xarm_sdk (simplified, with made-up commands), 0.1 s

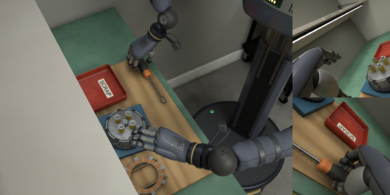R 308 -374 34, -3 -6 -100, 92 -39 0, 27, tips 15 25 125, 21 67 126, 4 68 125, -13 68 122, -28 64 109. L 611 -92 184, 15 -60 -78, -19 76 -62, 96, tips 15 12 123, 21 -106 124, 4 -106 125, -13 -107 122, -28 -104 102. Base. Camera 999 203 1117, -44 -36 -82, -63 78 0
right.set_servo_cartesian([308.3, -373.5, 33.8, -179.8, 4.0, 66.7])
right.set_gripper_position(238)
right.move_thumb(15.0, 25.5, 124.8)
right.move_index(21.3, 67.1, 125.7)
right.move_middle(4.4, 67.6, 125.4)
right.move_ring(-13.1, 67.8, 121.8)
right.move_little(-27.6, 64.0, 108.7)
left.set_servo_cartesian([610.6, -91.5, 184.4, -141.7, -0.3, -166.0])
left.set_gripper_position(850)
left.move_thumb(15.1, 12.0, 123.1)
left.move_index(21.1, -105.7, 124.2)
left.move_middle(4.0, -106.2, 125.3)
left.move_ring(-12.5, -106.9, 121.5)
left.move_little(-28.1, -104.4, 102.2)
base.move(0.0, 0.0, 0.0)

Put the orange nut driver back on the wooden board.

right.set_servo_cartesian([307.9, -373.4, 34.5, -179.8, 4.0, 66.8])
right.set_gripper_position(103)
right.move_thumb(15.1, 43.3, 120.3)
right.move_index(21.1, 58.0, 123.5)
right.move_middle(4.5, 61.7, 123.5)
right.move_ring(-12.5, 64.6, 120.7)
right.move_little(-27.2, 63.6, 108.7)
left.set_servo_cartesian([610.3, -91.1, 184.4, -141.7, -0.3, -166.0])
base.move(0.2, 0.0, 0.0)
